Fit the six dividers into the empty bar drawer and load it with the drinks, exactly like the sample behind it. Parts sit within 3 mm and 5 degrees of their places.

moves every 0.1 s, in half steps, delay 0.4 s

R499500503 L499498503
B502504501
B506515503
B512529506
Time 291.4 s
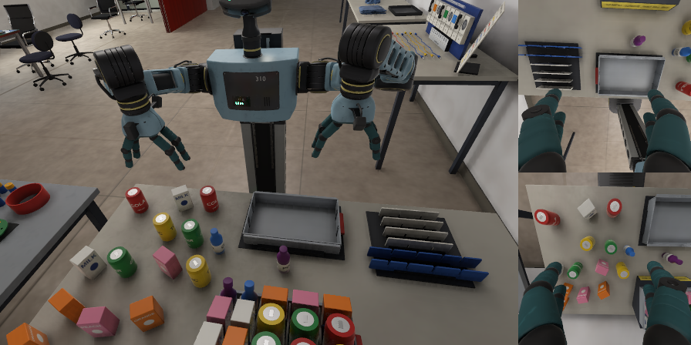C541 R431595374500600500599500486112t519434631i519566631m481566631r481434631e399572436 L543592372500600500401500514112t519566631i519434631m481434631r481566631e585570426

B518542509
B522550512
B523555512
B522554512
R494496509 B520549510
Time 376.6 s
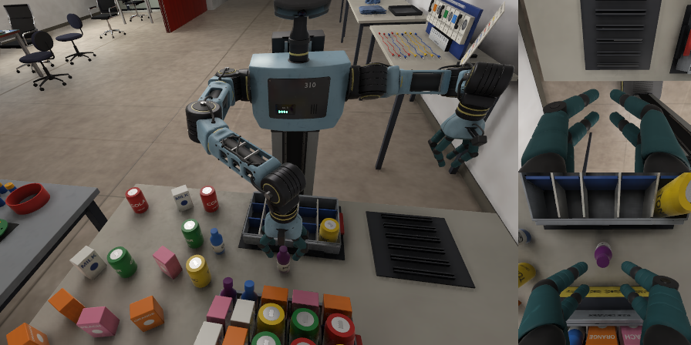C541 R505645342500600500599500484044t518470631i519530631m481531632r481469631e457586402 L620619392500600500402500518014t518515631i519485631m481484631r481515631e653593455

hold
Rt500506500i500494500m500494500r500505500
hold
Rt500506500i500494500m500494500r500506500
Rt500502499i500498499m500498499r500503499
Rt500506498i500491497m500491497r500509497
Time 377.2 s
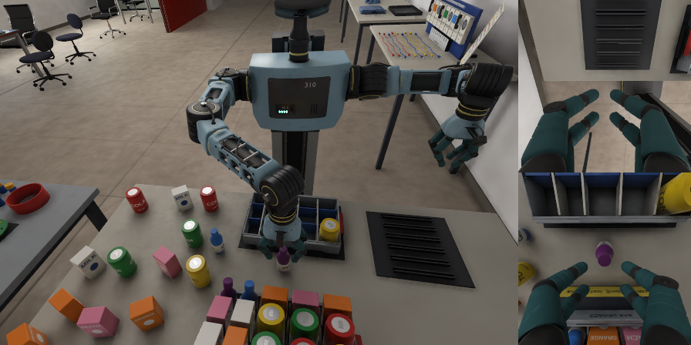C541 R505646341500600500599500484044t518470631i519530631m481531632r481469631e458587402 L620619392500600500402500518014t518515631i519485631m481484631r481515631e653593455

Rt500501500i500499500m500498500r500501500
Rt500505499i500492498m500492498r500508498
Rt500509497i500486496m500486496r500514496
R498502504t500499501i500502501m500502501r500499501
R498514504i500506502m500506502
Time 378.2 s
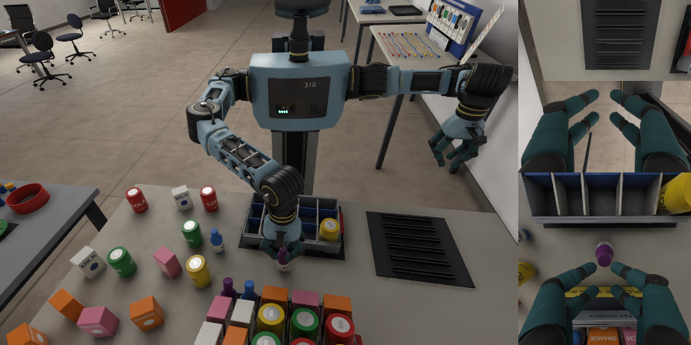C541 R505646341500600500599500484021t518480631i519518630m481518630r481482630e457587402 L620619392500600500402500518014t518515631i519485631m481484631r481515631e653593455

hold
hold
Rt500506500i500495500m500495500r500505500
hold
Rt500506500m500495500r500505500
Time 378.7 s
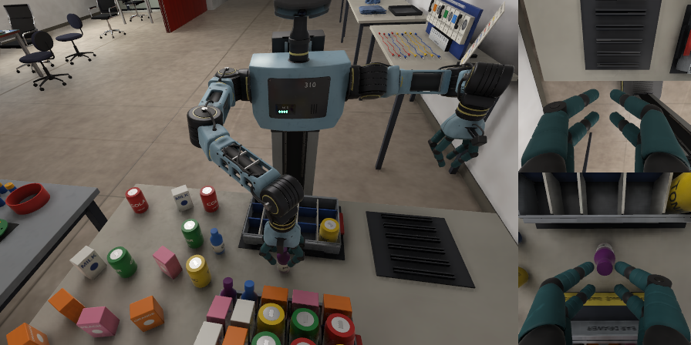C541 R505652341500600500599500484027t518478631i519521631m481522631r481478631e457590402 L620619392500600500402500518014t518515631i519485631m481484631r481515631e653593455

Rt500506500i500495500m500495500r500505500
Rt500501499i500501500m500495500r500505500
Rm500495500r500505500
Ri500500499m500495500r500505500
Rm500495500r500505500
Ri500499500m500495500r500505500
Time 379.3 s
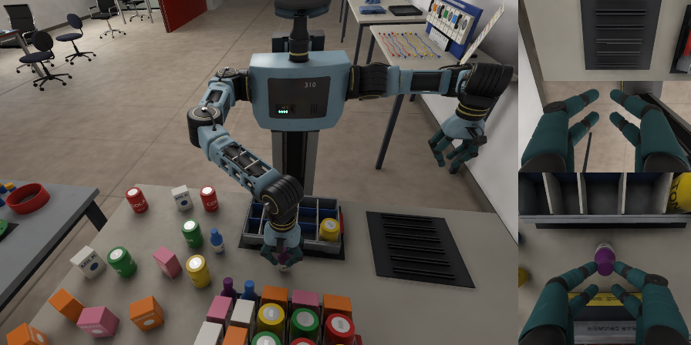C541 R505652342500600500599500484018t518484632i519518631m481516631r481484631e457590402 L620619392500600500402500518014t518515631i519485631m481484631r481515631e653593455

Rm500495500r500505500
Rm500497500r500503500
Rt500506498i500490497m500492496r500508496
Rt500512496i500481493m500484491r500516491
Rt500515494i500476489m500478487r500522487
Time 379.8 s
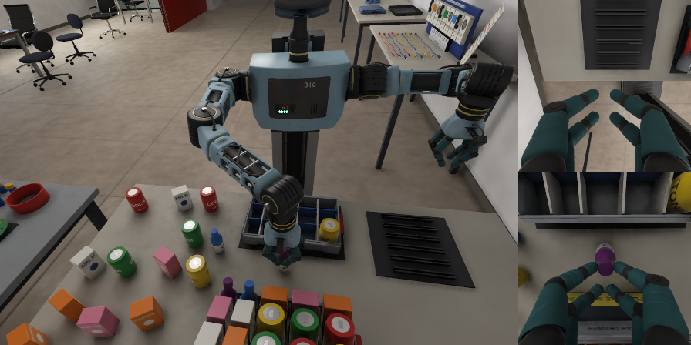C541 R505652341500600500599500484019t518484631i519519631m481509631r481491631e457590402 L620619392500600500402500518014t518515631i519485631m481484631r481515631e653593455

R499496503
R499482503t500515493i500476489
R498464504
R495436508
R491414520
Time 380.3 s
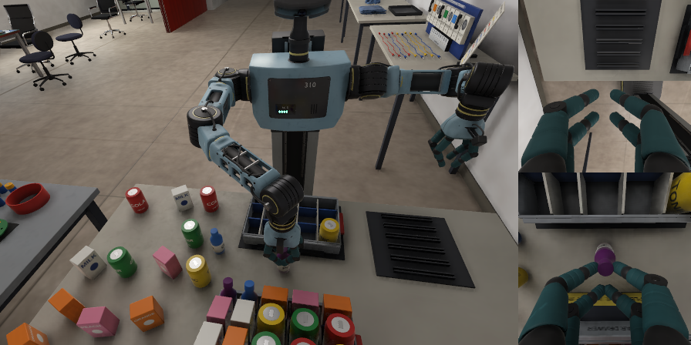C541 R505652341500600500599500484015t518486630i519517631m481505630r481495630e457590402 L620619392500600500402500518014t518515631i519485631m481484631r481515631e653593455

R483414554e448452515
R471430591e413454528
R462458622
R456478638
R455492644
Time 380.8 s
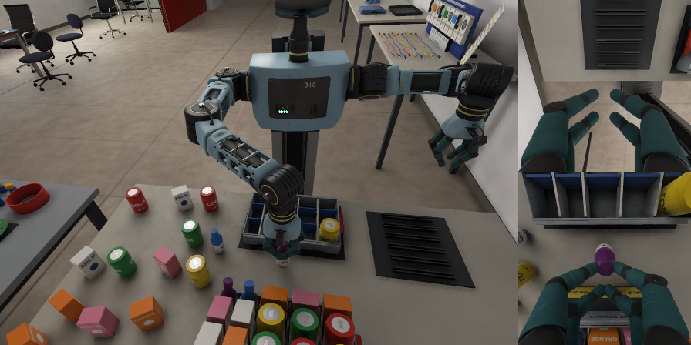C541 R505644342500600500599500484014t518486630i519517631m481505630r481495630e456586402 L620619392500600500402500518014t518515631i519485631m481484631r481515631e653593455

R454498646e406494554
R456500645e415492557
R457500643
R461500630
R465500611
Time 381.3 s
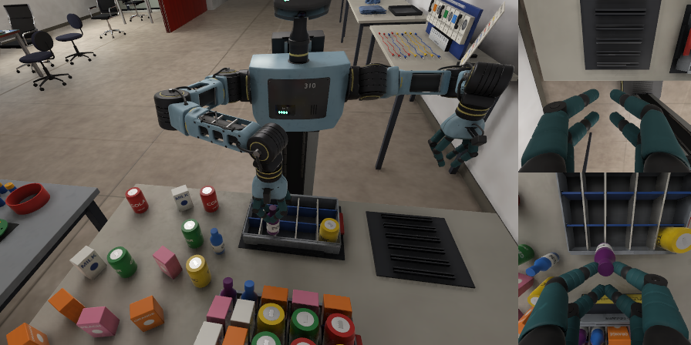C541 R498635365500600498599500484014t518486630i519517631m481505630r481495630e435580410 L620619392500600500402500518014t518515631i519485631m481484631r481515631e653593455

R474500581
R484502556
R492502532
hold
R497500507
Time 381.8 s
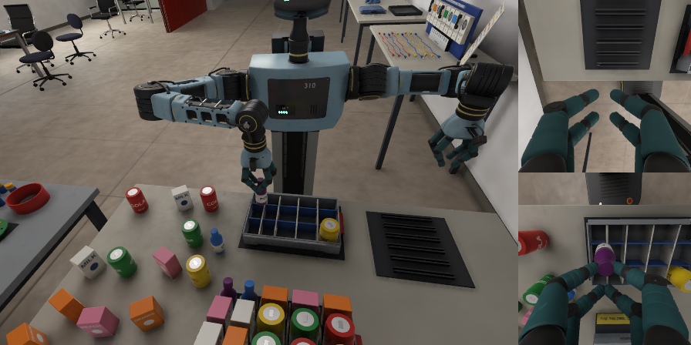C541 R490634392500600498599499484014t518486630i519517631m481505630r481495630e419579422 L620619392500600500402500518014t518515631i519485631m481484631r481515631e653593455

hold
hold
R497510502501500497500
R497522502500500496500
R498540501
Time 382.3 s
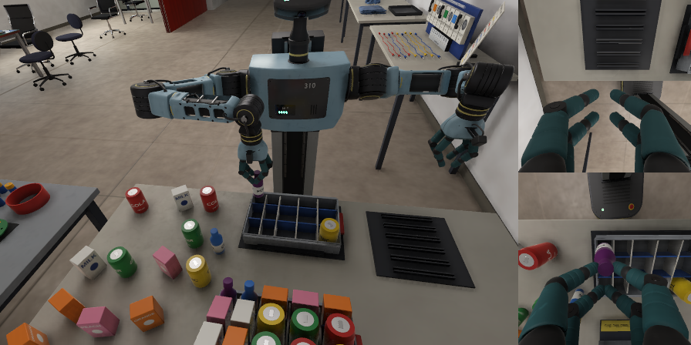C541 R488635399500600500599500484014t518486630i519517631m481505630r481495630e415580425 L620619392500600500402500518014t518515631i519485631m481484631r481515631e653593455

R498552501
R498560501
R499560503
R499550503e502512496
R499538503e501510497
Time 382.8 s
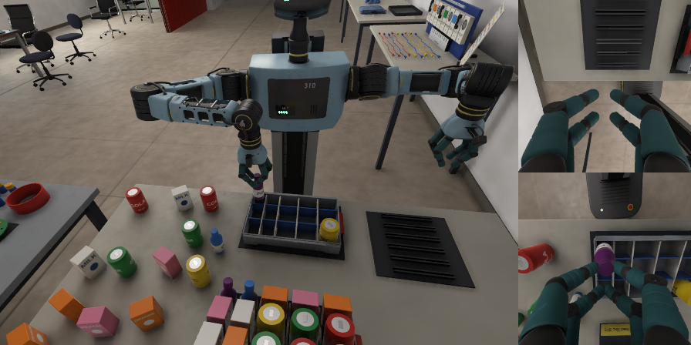C541 R487639399502600500599498484014t518486630i519517631m481505630r481495630e415581426 L620619392500600500402500518014t518515631i519485631m481484631r481515631e653593455

R498522501e502502499
Re502502499
hold
hold
hold
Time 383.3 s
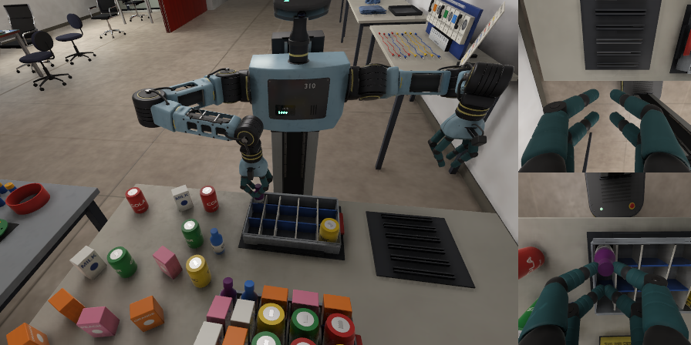C541 R487650399502600500599498484014t518486630i519517631m481505630r481495630e415586425 L620619392500600500402500518014t518515631i519485631m481484631r481515631e653594455

Rt500511496i500481492m500484491r500516491
Rt500504499i500493498m500494498r500506498
Rt500499500i500501500m500501500r500499500
Rt500497500i500503500m500503500r500497500
Rt500495500i500505500m500505500r500495500
Rt500482500i500517500m500522500r500478500
Rt500483500i500515500m500523500r500477500
Rt500490500i500508500m500518500
Rm500509500r500491500
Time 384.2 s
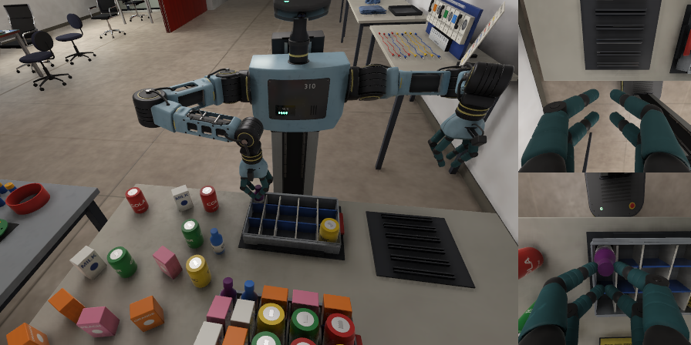C541 R487651399502600500599498484020t518483630i519520631m481508631r481492631e415586425 L620619392500600500402500518014t518515631i519485631m481484631r481515631e653594455

hold
R499496503
R499482503
R495466503
R472448504
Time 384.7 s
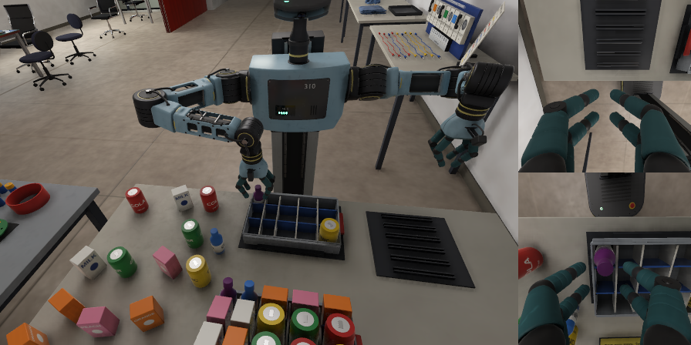C541 R487651399502600500599498484049t518468631i519533631m481531631r481469631e415586425 L620619392500600500402500518014t518515631i519485631m481484631r481515631e653594455

R442442506
R404456510
R373476513
R352492515
R346498516
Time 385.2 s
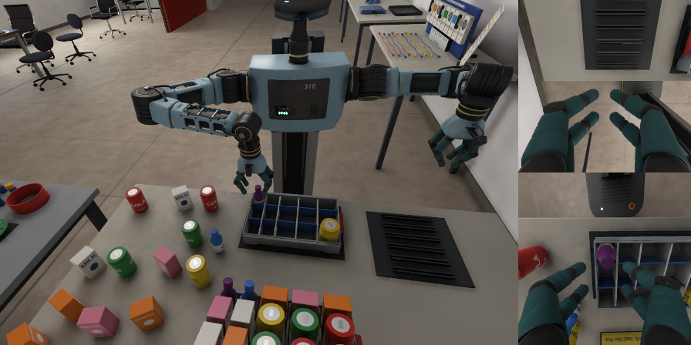C541 R485645399502600499599498484049t518468631i519532631m481531631r481469631e414584426 L620620392500600500402500518014t518515631i519485631m481484631r481515631e653594455

R343500516500502504500
R343502516
R343502516
R343500516
R343500516
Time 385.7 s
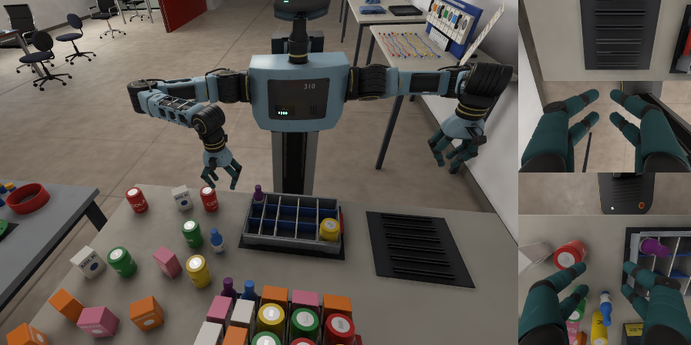C541 R459641401503600499599497484048t518468631i519532631m481531631r481469631e401587450 L620619392500600500402500518014t518515631i519485631m481484631r481515631e653594455

R343500516
R343500516500500504500
R344500517
R344500517e506510527 Le498500501
R344502517
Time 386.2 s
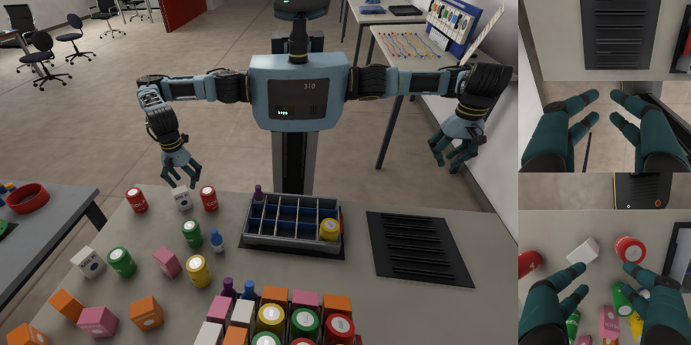C541 R427641404502600499599498483048t518468631i519532631m481531631r481469631e398592474 L620619392500600500402500518014t518515631i519485631m481484631r481515631e653594455

R353504516
R368510514500500504500
R407522510
R443532508
R474526505
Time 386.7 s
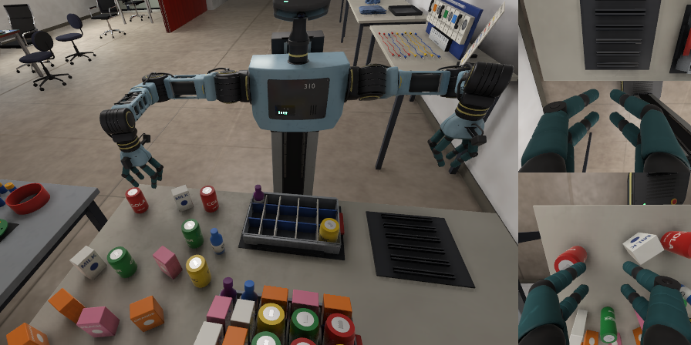C541 R395641407502600500599498484048t518468631i519532631m481531631r481469631e399594483 L620619392500600500402500518014t518515631i519485631m481484631r481515631e653594455

hold
R497504502
hold
hold
hold
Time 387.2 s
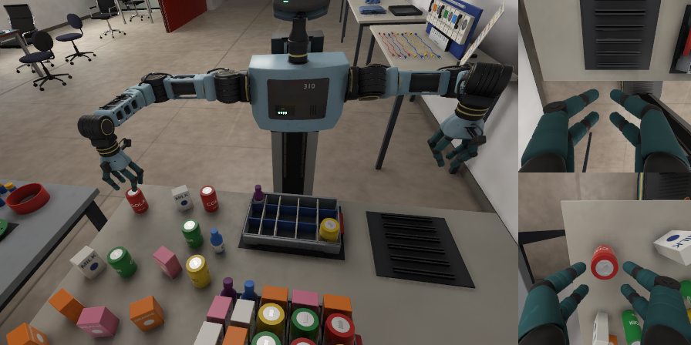C541 R379645408501600500599499484048t518468631i519532631m481531631r481469631e399594482 L620619392500600500402500518014t518515631i519485631m481484631r481515631e653594455

hold
hold
R504500502
hold
hold
R503498501
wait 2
R501510502m500501500r500499500
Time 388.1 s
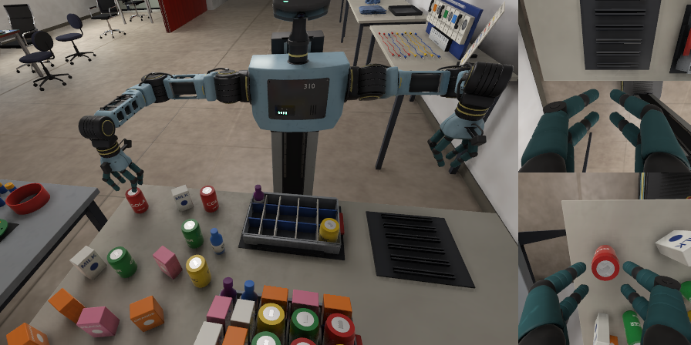C541 R379646408500600500599500483048t518468631i519532631m481531631r481469631e399594482 L620619392500600500402500518014t518515631i519485631m481484631r481515631e653594455

R501524502
R501540502
R501548502
R501544502
R501534502500500500500
hold
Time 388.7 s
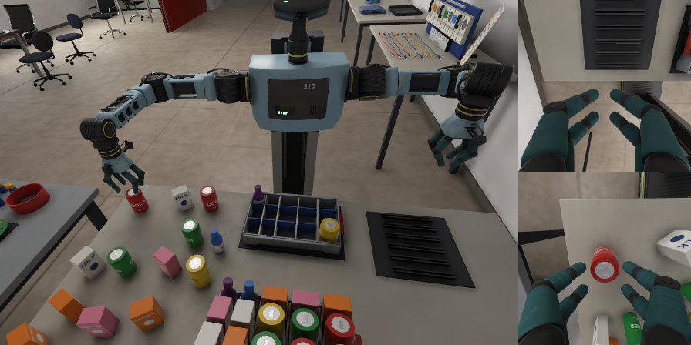C541 R380648408500600500599500484048t518468631i519532631m481532631r481468631e399594482 L620619392500600500402500518014t518515631i519485631m481484631r481515631e653594455

R500508504
hold
hold
hold
Rt500505500i500495500m500495500r500505500
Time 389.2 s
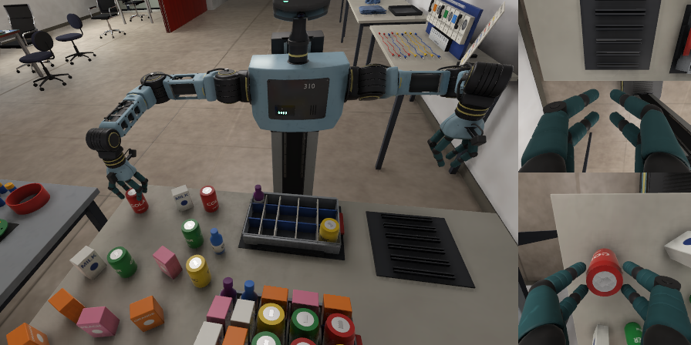C541 R380656408500600500599500484048t518468631i519532631m481532631r481468631e399594482 L620619392500600500402500518014t518515631i519485631m481484631r481515631e653594455

hold
Ri500495500m500495500r500505500
Rt500504500i500495500m500495500r500505500
Rt500504501i500495500m500495500r500505500
Rt500504501i500495500m500495500r500505500
Rt501500500i500499500m500499500r500501500
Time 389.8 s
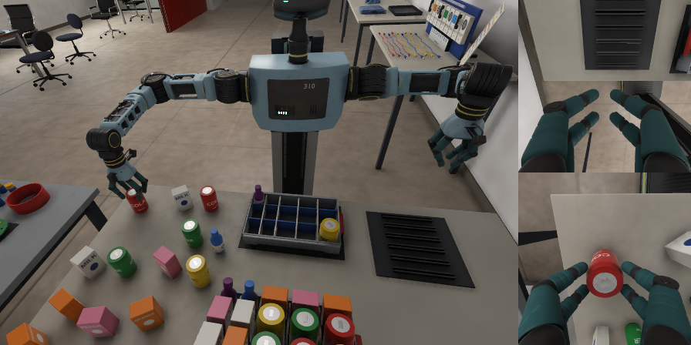C541 R380656408500600500599500484042t518471631i519529631m481529631r481471631e399594482 L620619392500600500402500518014t518515631i519485631m481484631r481515631e653594455

Rt500508497i500486496m500486496r500514496
Rt500517493i500473489m500473489r500527489
Rt500523491i500465483m500465483r500536483
R501494502
R503478501
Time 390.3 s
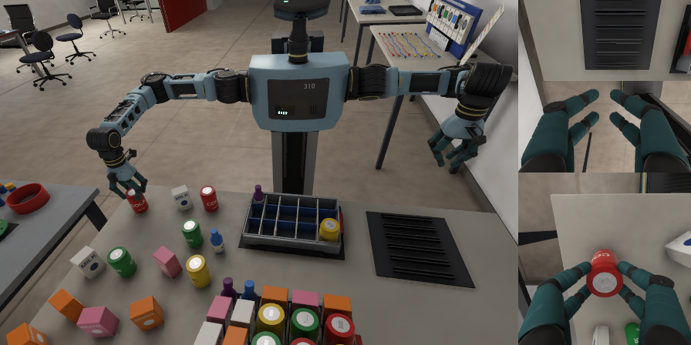C541 R380656408500600500599500484034t519475632i519525632m481526632r481475632e399594482 L620619392500600500402500518014t518515631i519485631m481484631r481515631e653594455

R504456500t499520492
R513422499
R527394494
R558382486
R590388477
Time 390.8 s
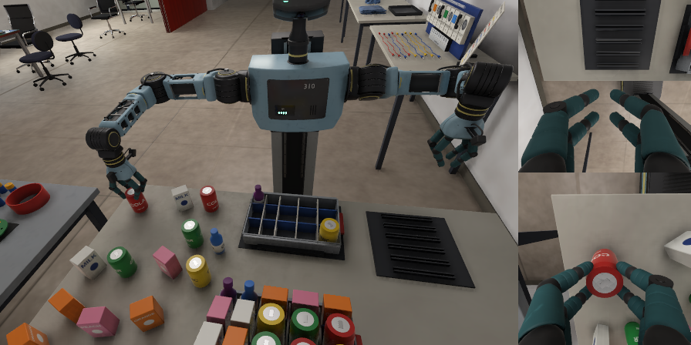C541 R380654408500600500599500484028t519478630i519523631m481523631r481477631e399594482 L620619392500600500402500518014t518515631i519485631m481484631r481515631e653594455

R622418468
R644448461
R655476459
R659490459501500497500
R661496458e501484421
